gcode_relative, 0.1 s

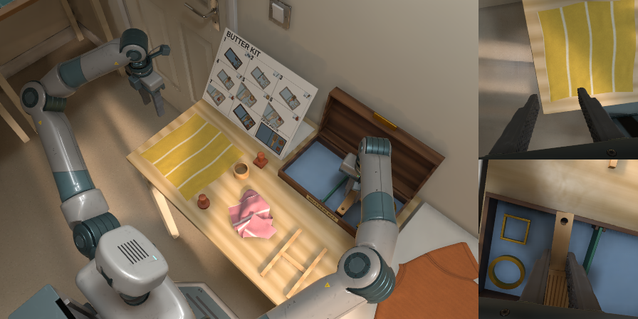R 715 -194 95, -2 0 -100, -11 99 0, 23. L 456 438 230, 0 0 -100, 0 -100 0, 60. Base. Camera 74 -357 1259, 36 38 -85, 70 -71 -2

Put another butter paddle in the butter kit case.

T1 G91 G1 X2.1 Y0.2 Z-4.2 A0.2 B0.1 C-0.6 S0.9
